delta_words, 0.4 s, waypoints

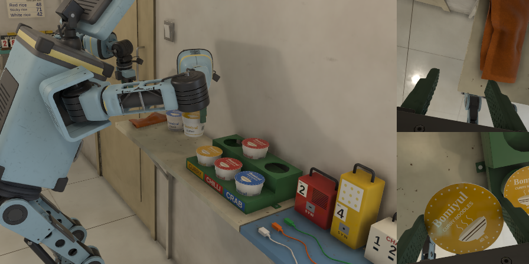R 6 520 1425, 7 100 5, 56 0 -83, 89. L -297 569 1813, 9 99 6, 54 0 -84, 60. Base. Camera 692, 1 38 92, 100 -3 0

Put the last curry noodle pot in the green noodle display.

R right 98 up 3 near 31 cw 24 tipright 1 close 2 L right 0
